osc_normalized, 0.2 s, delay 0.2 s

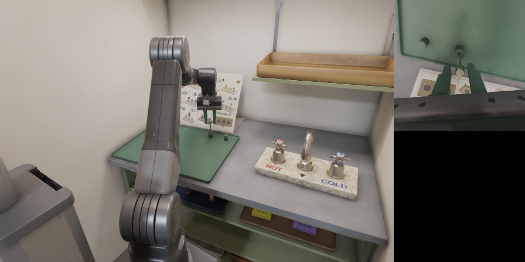R 681 243 97, 12 7 -99, -49 87 0, 28. Camera -201 -345 609, 70 53 -47, 58 -81 -6

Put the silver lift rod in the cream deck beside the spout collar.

[-0.001, 0.000, 0.000, -0.001, -0.013, 0.000, 0.82]
